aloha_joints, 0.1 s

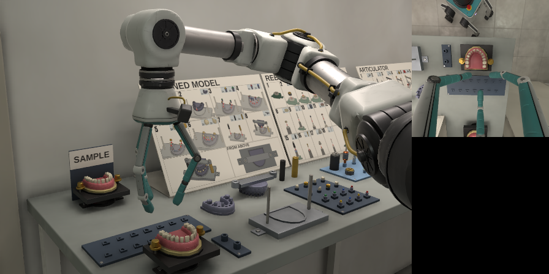R joints -7 103 31 112 -73 97 -156, 425 -376 109, 0 2 -100, 100 7 0, 50, tips 0 -31 199, 27 16 200, -27 16 200. Torso joints 215. Base. Camera 390 366 417, -6 -97 -25, -100 6 1
[-0.126, 1.792, 0.542, 1.958, -1.280, 1.690, -2.718, 0.28, 0.000, -0.031, 0.199, 0.027, 0.016, 0.200, -0.027, 0.016, 0.200, 0.215, 0.000, 0.000, 0.000]

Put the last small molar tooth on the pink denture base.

[-0.090, 1.766, 0.539, 1.890, -1.300, 1.752, -2.793, 0.29, 0.000, -0.031, 0.199, 0.027, 0.016, 0.200, -0.027, 0.016, 0.199, 0.215, 0.000, 0.000, 0.000]
